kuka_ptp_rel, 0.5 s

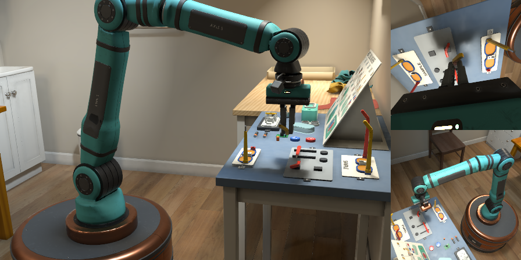R joints -13 10 95 2 75 -102, 734 163 112, -1 3 -100, -91 -41 0, 8. Camera 1307 -836 432, -65 71 -27, 74 67 -3

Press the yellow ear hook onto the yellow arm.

PTP_REL {A1 -6.13, A2 -4.90, A3 5.53, A4 -21.15, A5 -0.49, A6 11.95}
GRIP(0.0)
